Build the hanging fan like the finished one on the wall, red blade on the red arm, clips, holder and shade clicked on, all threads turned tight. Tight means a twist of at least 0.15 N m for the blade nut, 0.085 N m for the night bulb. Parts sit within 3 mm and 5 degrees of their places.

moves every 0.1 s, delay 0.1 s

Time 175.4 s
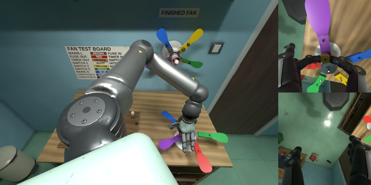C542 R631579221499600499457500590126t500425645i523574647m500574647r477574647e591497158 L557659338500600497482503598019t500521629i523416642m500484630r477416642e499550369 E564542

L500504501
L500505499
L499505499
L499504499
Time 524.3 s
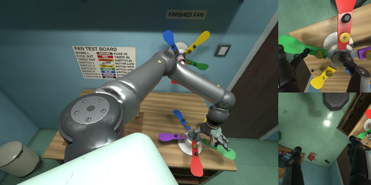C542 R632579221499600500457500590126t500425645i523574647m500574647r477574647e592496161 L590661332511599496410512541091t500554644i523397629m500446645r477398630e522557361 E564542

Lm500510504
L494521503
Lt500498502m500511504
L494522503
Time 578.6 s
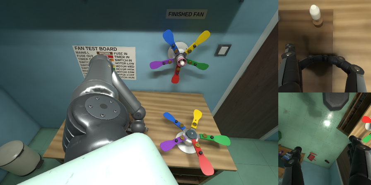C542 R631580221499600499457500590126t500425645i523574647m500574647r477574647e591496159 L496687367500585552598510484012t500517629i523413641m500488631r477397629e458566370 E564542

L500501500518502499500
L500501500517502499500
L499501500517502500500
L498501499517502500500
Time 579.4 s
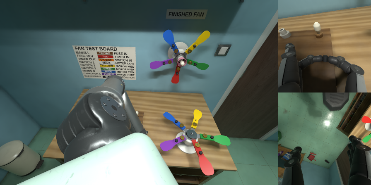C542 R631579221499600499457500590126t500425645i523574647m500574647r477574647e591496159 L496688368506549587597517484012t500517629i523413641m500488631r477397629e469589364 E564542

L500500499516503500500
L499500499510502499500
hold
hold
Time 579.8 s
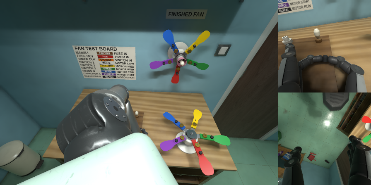C542 R631580221499600499457500590126t500425645i523574647m500574647r477574647e591496159 L496688368510530595597520484012t500517629i523413641m500488631r477397629e473598359 E564542

L500499500
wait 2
L500499500
hold
L500499500
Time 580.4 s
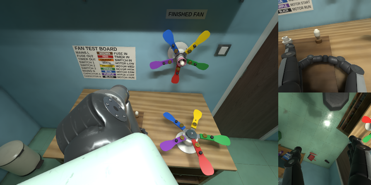C542 R631580221499600499457500590126t500425645i523574647m500574647r477574647e591496159 L496688368510529595597519484012t500517629i523413641m500488631r477397629e473598359 E564542

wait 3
L499500500
L499502500
L500504499
L500504498
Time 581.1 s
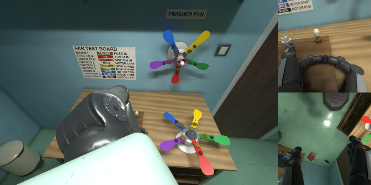C542 R631580221499600499457500590126t500425645i523574647m500574647r477574647e591496159 L496688368510529595597520484012t500517629i523413641m500488631r477397629e473598359 E564542

L500503499
L499503499
L499504499
L499499499
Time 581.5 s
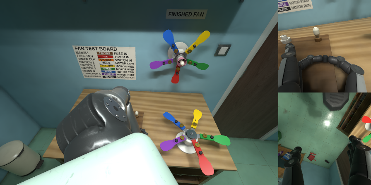C542 R631580221499600499457500590126t500425645i523574647m500574647r477574647e591496159 L496690368510529595597519484012t500517628i523413641m500488631r477397629e474600358 E564542

Lt500499500i500498499r500499499
hold
hold
Lt500498499
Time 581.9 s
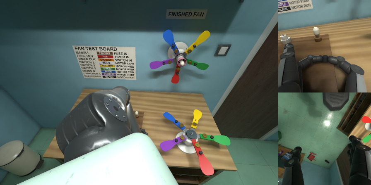C542 R631580221499600499457500590126t500425645i523574647m500574647r477574647e591496159 L496690368510529595597519484012t500517629i523412641m500488631r477398629e474600358 E564542

Li500499499
Li500499499m500504498
Lt500499500i500499500m500502499r500499500
L499499500500499500500t500501500m500499500
L499499500500500500500i500501501
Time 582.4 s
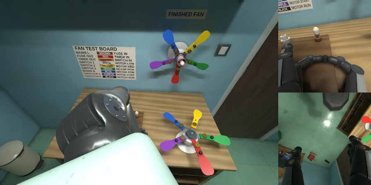C542 R631580221499600499457500590126t500425645i523574647m500574647r477574647e591496159 L496690368510529595597519484012t500517629i523411640m500488631r477398629e474600358 E564542

L499499500501501500500t500501500m500499500r500500501
Lt500502500r500499500
L500499499500499500500t500503500m500498500
Lt500507500i500497498m500493499
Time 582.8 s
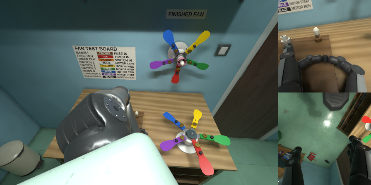C542 R631580221499600499457500590126t500425645i523574647m500574647r477574647e591496159 L496690368510529595597520483015t500518629i523411640m500486631r477397629e474600358 E564542

L499499499500501500500t500510501i500492494m500491500
Lt500507500i500491493
L500498499500500500500t500505501i500494496m500496500
Lt500502500i500496497
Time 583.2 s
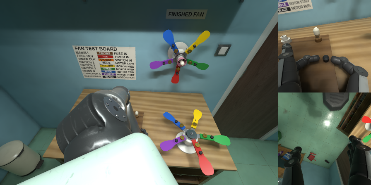C542 R631580221499600499457500590126t500425645i523574647m500574647r477574647e591496159 L496689368511529595597520483029t500526629i523407637m500479631r477397629e474599358 E564542

Lt500499500i500496497
Lt500498500i500495496
Lt500497500i500495496
Lt500498500i500496496
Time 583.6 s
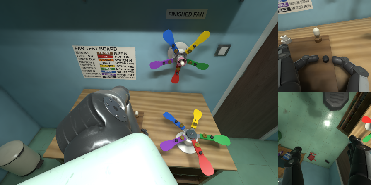C542 R631580221499600499457500590126t500425645i523574647m500574647r477574647e591496159 L496689368510529595597520484032t500527629i523403634m500477631r477397629e474599358 E564542

L499497500492499500500i500496497
L499494500482498501500i500497497
L499491500477498501500
L499491499476498500500
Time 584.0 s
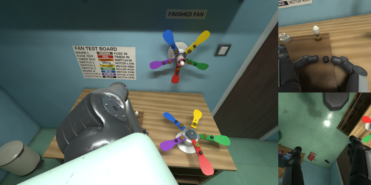C542 R631580221499600499457500590126t500425645i523574647m500574647r477574647e591496159 L496688368509541591597518483030t500525629i523399631m500477631r477397629e472593362 E564542

L499492499480498500500
L500495498485498501500
L500496499488499501500
L499496500490499500500
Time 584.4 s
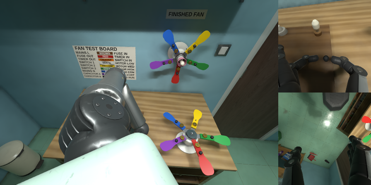C542 R631579221499600499457500590126t500425645i523574647m500574647r477574647e591496159 L496686367506566575597513480030t500525629i523397629m500477631r477397629e471579368 E564542

L498495502490498501500e506468509
L497496501489498501500e468472504
L498497500488498500500e456479501
L499497499487499500500
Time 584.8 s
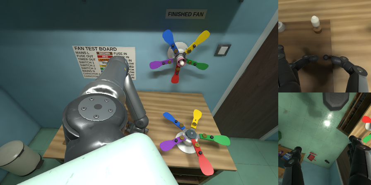C542 R631580221499600499457500590126t500425645i523574647m500574647r477574647e590496159 L495685367503577563597512481030t500525629i523397629m500477631r477397629e470566372 E564542

L500497499485499500500e465486496
L501499499481499500500e459489492
L501500500477498500500
L499499500476498500500
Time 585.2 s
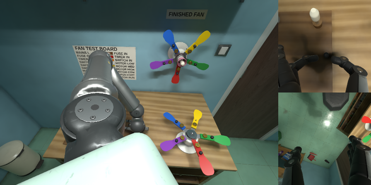C542 R631580221499600499457500590126t500425645i523574647m500574647r477574647e591496159 L496685367502590544598507481030t500525629i523397629m500477631r477397629e454560370 E564542

L500498499476498500500
L499499499475498501500
L499499498480498501500
L500499498490499500500
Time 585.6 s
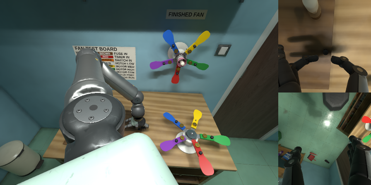C542 R631580221499600499457500590126t500425645i523574647m500574647r477574647e591496159 L496685367500600509598502482030t500525629i523397629m500477631r477397629e446557368 E564542

hold
hold
hold
hold
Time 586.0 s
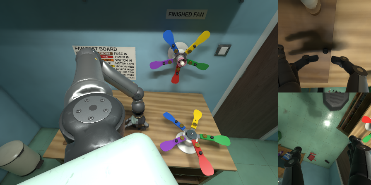C542 R631580221499600499457500590126t500425645i523574647m500574647r477574647e591496159 L496685366500600500599500483030t500525629i523397629m500477631r477397629e446557367 E564542

hold
hold
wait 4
L500498498
hold
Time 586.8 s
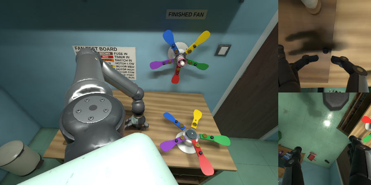C542 R631580221499600499457500590126t500425645i523574647m500574647r477574647e591496159 L496685366500600500599500483030t500525629i523397629m500477631r477397629e446557368 E564542

hold
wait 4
L499488499500498500500
L500479499500493500500
L500483499500476500500
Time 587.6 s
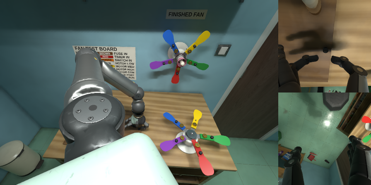C542 R631580221499600499457500590126t500425645i523574647m500574647r477574647e591496159 L496683366500600500599500484030t500525629i523397629m500477631r477397629e444557367 E564542

L500492500500458501500
L500499500499449501500
L502502500499448501500
L501503500499448501500
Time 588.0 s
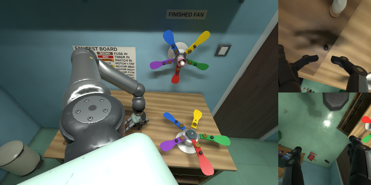C542 R631580221499600499457500590126t500425645i523574647m500574647r477574647e591496159 L496679366499600500593501537030t500525629i523397629m500477631r477397629e442556366 E564542

L500503500499448500500
L499503499499447500500
L499503499499451500500
L500508499500470500500
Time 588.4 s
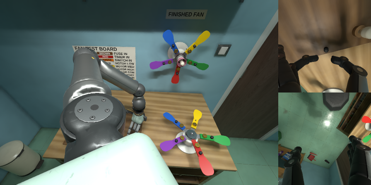C542 R631580221499600499457500590126t500425645i523574647m500574647r477574647e591496159 L496681366499600498540503592030t500525629i523397629m500477631r477397629e444556367 E564542

L500512499
L500508500500499500500
L500502499
hold
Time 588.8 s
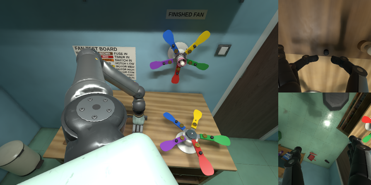C542 R631580221499600499457500590126t500425645i523574647m500574647r477574647e591496159 L497685367499600497514503599030t500525629i523397629m500477631r477397629e446557368 E564542

hold
L499499499
L500501500
L500503500
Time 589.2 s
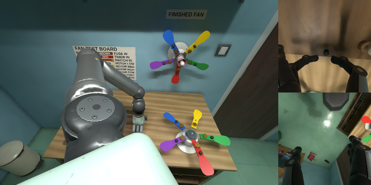C542 R631580221499600499457500590126t500425645i523574647m500574647r477574647e591496159 L497685367500600497514503599030t500525629i523397629m500477631r477397629e446557368 E564542

L500504500
L500504500
L500504499
L500504499
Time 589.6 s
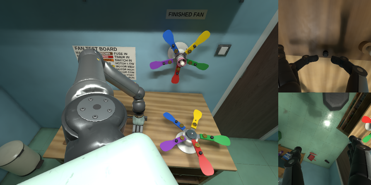C542 R631580221499600499457500590126t500425645i523574647m500574647r477574647e591496159 L497687367500600497515503599030t500525629i523397629m500477631r477397629e448558368 E564542

L499505499
L499505499
L500504499
L500504499
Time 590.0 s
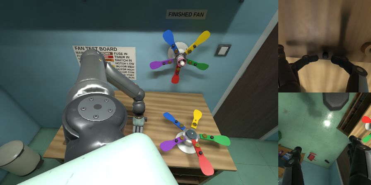C542 R631580221499600499457500590126t500425645i523574647m500574647r477574647e591496159 L497689367499600497515503599030t500525629i523397629m500477631r477397629e450559369 E564542

L500504499
L499504499
L499504499
L499504499
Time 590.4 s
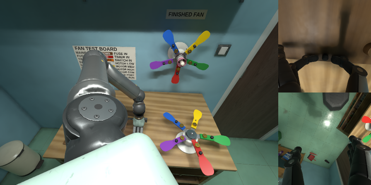C542 R631580221499600499457500590126t500425645i523574647m500574647r477574647e591496159 L497692367500600497515503599030t500525629i523397629m500477631r477397629e451560369 E564542

L500499499
Lt500500501
hold
hold
hold
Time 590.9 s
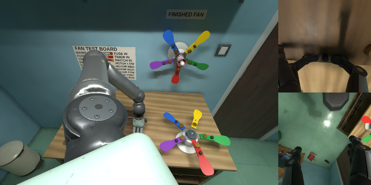C542 R631580221499600499457500590126t500425645i523574647m500574647r477574647e591496159 L497692367499600497515503599029t500524629i523397629m500477630r477397629e452560369 E564542

hold
L500499498
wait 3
L500499498
L501499498
hold
hold
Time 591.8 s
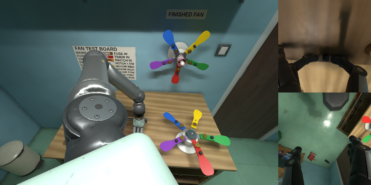C542 R631580221499600499457500590126t500425645i523574647m500574647r477574647e591496159 L497692367500600497515503599029t500524629i523397629m500477630r477397629e452560369 E564542

hold
L500499499500501500500t500497500m500503500
Lt500495500m500505500
hold
Lt500496500m500505500
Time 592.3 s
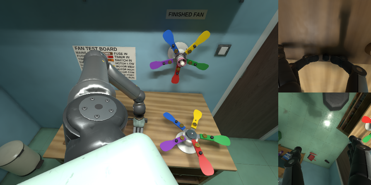C542 R631580221499600499457500590126t500425645i523574647m500574647r477574647e591496159 L497692367499600497515503599026t500523629i523397629m500479630r477397629e452560369 E564542

Lt500497500m500505500
Lm500505500
Lt500497500m500505500
Lt500497500m500505500
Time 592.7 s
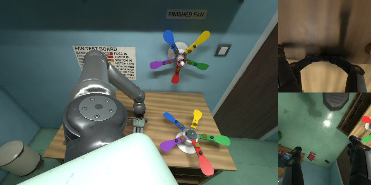C542 R631580221499600499457500590126t500425645i523574647m500574647r477574647e591496159 L497692367499600497515503599016t500519629i523397629m500485631r477397629e452560369 E564542

Lt500501500m500501500
Lt500499499i500502502m500503498r500502502
L499497499t500498498i500506505m500505497r500506505
L499487498
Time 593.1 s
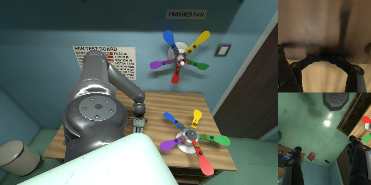C542 R631580221499600499457500590126t500425645i523574647m500574647r477574647e591496159 L497692367499600497515503599014t500518629i523397629m500487631r477397629e452560369 E564542

L499473498t500496498i500506505m500505498r500506505
L499457498t500497499i500506505m500504499r500506505
L502445498i500506505m500503499r500506505
L511443498500498500500i500507505m500504498r500504503
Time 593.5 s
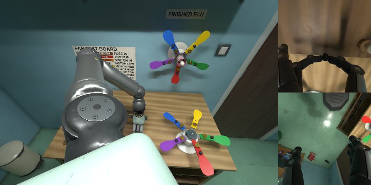C542 R631580221499600499457500590126t500425645i523574647m500574647r477574647e591496158 L497681367500600497516503599012t500518629i523404635m500488630r477404635e444557367 E564542

L524447499500494500500t500497499i500504502m500505498r500501501
L542465500500489501500t500496499i500502501
L558481500499484501500i500503502r500501500
L563493500499481501500i500506503
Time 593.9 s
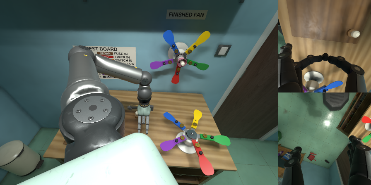C542 R632580221499600499457500590126t500425645i523574647m500574647r477574647e592496159 L508660367500600498507502600012t500517629i523410639m500488630r477407637e444554367 E564542

L565496500500479500500i500505503m500506497
L563497499501479500500r500505503e561503509
L562496499501478500500i500503501r500507504e561501504
L564496499500476499500e563502500
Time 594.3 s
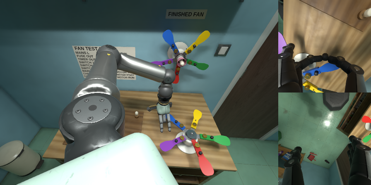C542 R631580221499600499457500590126t500425645i523574647m500574647r477574647e590496158 L535659367500600497477503597012t500517629i523415642m500488631r477410639e468556372 E564542

L562498499500475499500e559504495
L563497500501474499500r500503502e561505491
L561497500501474499500
L556497500500475499500
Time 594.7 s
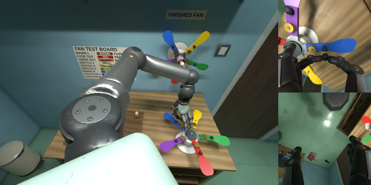C542 R631580221499600499457500590126t500425645i523574647m500574647r477574647e590496158 L563659367502600498443503582012t500517629i523418643m500488631r477416642e494557371 E564542

L549497499500478499500
L540501499500481500500
L531504500501486500500
L519507500501492499500t500497499m500505498r500499499
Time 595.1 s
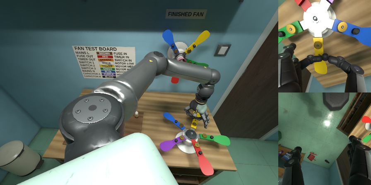C542 R631580221499600499457500590126t500425645i523574647m500574647r477574647e590496158 L585658367502600498419503558012t500517629i523418643m500488631r477418643e514560363 E564542

L508509500t500498499i500497499m500504498r500497498
L501507500i500495498r500495497
Li500494497r500494496
Li500495497r500495497
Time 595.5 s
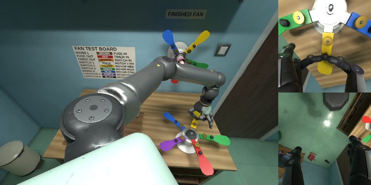C542 R631580221499600499457500590126t500425645i523574647m500574647r477574647e590496158 L590662367503600499415503552012t500517629i523415642m500488631r477416642e520562359 E564542

hold
hold
hold
Li500499499r500499499
hold
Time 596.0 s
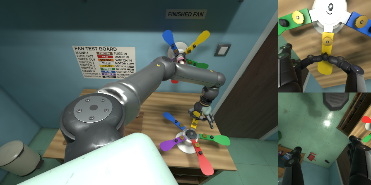C542 R631580221499600499457500590126t500425645i523574647m500574647r477574647e590496158 L590662367503600499415503552012t500517629i523410638m500488631r477410639e520562359 E564542

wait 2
L499502501
L499504503
L498503502
L499501500
